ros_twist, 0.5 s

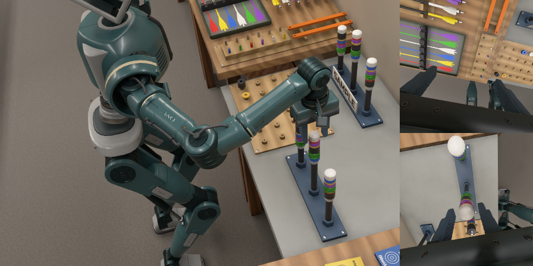R 463 -460 1043, 1 0 -100, -100 -8 -1, 44. L 507 303 1176, 0 0 -100, 0 -100 0, 110. Base. Camera 139 -1327 2049, 3 70 -72, 97 -20 -16

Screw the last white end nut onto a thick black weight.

right_twist: {linear: {x: 0.023, y: 0.079, z: 0.050}, angular: {x: 0.00, y: 0.00, z: 0.56}}
right_gripper: {position: 0.044}
left_twist: {linear: {x: 0.000, y: 0.000, z: 0.000}, angular: {x: 0.00, y: 0.00, z: 0.00}}
left_gripper: {position: 0.110}
cmd_vel: {linear: {x: 0.000, y: 0.000}, angular: {z: 0.000}}
